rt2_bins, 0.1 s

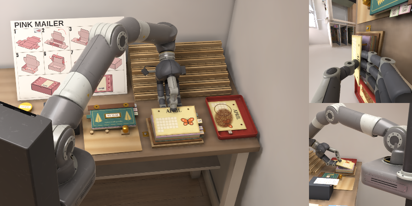R 592 -171 72, -69 -45 -56, 47 31 -83, 0, tips 0 -16 175, 30 7 178, 0 7 178, -30 7 178. Base. Camera -727 -589 1363, 69 26 -68, 40 -91 6

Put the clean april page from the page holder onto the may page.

0 128 127 127 128 128 128 255 128 128 128 128 128 128 128 128 128 128 128 128 128 128 128
